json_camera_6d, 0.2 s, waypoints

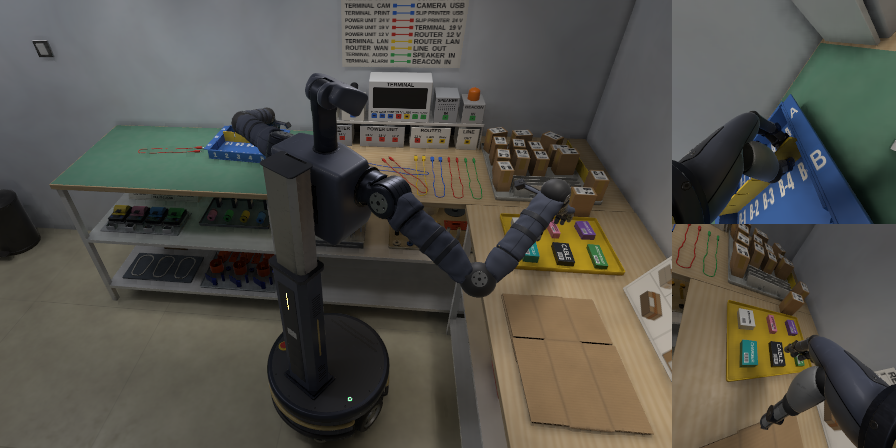R 648 12 1361, 3 78 62, 67 -48 57, 96, tips 15 -12 123, 21 106 124, 4 106 125, -13 107 122, -28 104 102. L -319 -434 2243, -22 67 71, -25 67 -70, 10, tips 15 -35 124, 24 -60 126, 6 -59 125, -10 -41 59, -22 -40 53. Base. Camera 1091, -3 -78 -62
{"right": {"position": [0.648, 0.012, 1.361], "rotation": [-0.743, -0.400, 0.537, 0.669, -0.477, 0.570], "gripper": 0.096, "thumb": [0.015, -0.012, 0.123], "index": [0.021, 0.106, 0.124], "middle": [0.004, 0.106, 0.125], "ring": [-0.013, 0.107, 0.122], "little": [-0.028, 0.104, 0.102]}, "left": {"position": [-0.319, -0.434, 2.243], "rotation": [0.943, 0.333, -0.025, -0.254, 0.667, -0.701], "gripper": 0.010, "thumb": [0.015, -0.035, 0.124], "index": [0.024, -0.060, 0.126], "middle": [0.006, -0.059, 0.125], "ring": [-0.010, -0.041, 0.059], "little": [-0.022, -0.040, 0.053]}, "base": [0.000, 0.000, 0.000]}

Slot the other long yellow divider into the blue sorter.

{"right": {"position": [0.649, 0.012, 1.361], "rotation": [-0.743, -0.400, 0.537, 0.669, -0.477, 0.570], "gripper": 0.096, "thumb": [0.015, -0.012, 0.123], "index": [0.021, 0.106, 0.124], "middle": [0.004, 0.106, 0.125], "ring": [-0.013, 0.107, 0.122], "little": [-0.028, 0.104, 0.102]}, "left": {"position": [-0.316, -0.447, 2.226], "rotation": [0.944, 0.328, -0.018, -0.246, 0.668, -0.703], "gripper": 0.011, "thumb": [0.015, -0.034, 0.125], "index": [0.023, -0.060, 0.126], "middle": [0.006, -0.060, 0.125], "ring": [-0.010, -0.042, 0.063], "little": [-0.021, -0.039, 0.059]}, "base": [0.000, 0.000, 0.000]}
